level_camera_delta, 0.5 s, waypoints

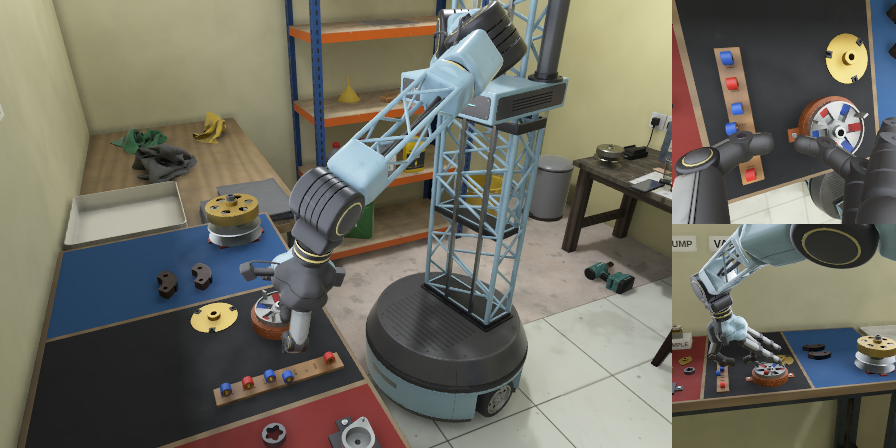R -100 560 651, -29 95 14, -16 -19 97, 24, tips 0 -25 158, 30 123 158, 0 22 160, -30 123 159. Camera 616, -1 47 88, 100 2 0

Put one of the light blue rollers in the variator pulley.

R506505432505467525501t500500500i500502498m500500500r500503497
